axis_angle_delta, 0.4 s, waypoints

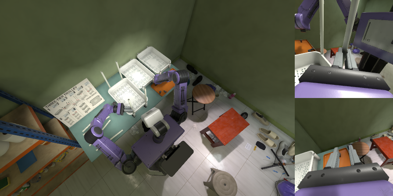R 388 -574 181, -19 -92 -34, -98 20 0, 31. L 384 -27 206, -70 -72 1, -72 70 -1, 13. Base. Camera -21 129 1259, 34 -28 -90, -67 -74 -2

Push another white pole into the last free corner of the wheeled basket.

right position: 0.2 0.0 -0.1; rotation: 0.18 0.98 0.00 0.1
left position: 0.0 0.0 0.9; rotation: 0.91 -0.41 -0.07 1.1; gripper: 0.0
base: 0.0 0.0 -0.1
